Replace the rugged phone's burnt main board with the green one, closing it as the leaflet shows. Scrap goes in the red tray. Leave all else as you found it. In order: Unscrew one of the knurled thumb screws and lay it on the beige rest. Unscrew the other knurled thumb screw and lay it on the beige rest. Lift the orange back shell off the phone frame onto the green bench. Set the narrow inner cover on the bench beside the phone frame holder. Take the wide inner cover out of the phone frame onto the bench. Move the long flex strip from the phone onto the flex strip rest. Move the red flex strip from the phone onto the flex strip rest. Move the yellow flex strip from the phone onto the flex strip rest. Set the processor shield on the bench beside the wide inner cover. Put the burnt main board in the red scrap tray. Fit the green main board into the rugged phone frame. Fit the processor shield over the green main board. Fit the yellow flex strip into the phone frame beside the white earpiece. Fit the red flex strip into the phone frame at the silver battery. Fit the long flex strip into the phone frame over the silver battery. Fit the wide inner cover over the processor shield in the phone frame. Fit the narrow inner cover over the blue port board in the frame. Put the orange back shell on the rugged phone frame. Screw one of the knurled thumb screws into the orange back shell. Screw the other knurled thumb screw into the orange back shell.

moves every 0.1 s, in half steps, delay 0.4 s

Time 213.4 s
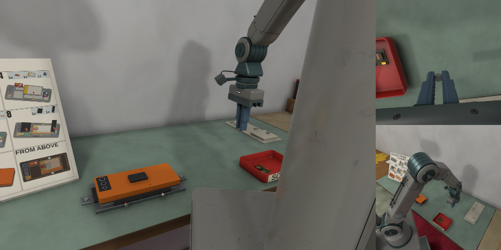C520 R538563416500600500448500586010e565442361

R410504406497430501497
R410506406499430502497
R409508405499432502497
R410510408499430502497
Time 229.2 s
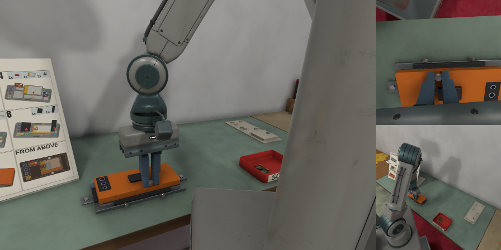C520 R482574357500600500408500462010e532444358

R499502497500624500500
R499502497502622501500
R499502497502622501500
R499502497500624500500
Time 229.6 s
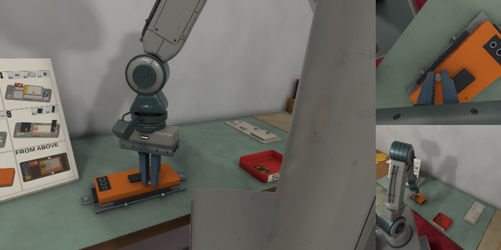C520 R483574357500600500412500548010e528442350

R499500497500624500500
R498500499500622500500
R498500499500622500500
R498500499502622501500
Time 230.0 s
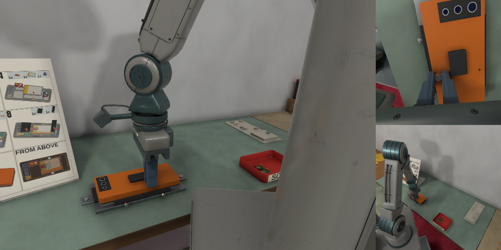C520 R483574357500600500483500599010e524441343

R498500499502622501500
R498500499502624501500e485498460
R498500499502624501500
R498500499502622501500
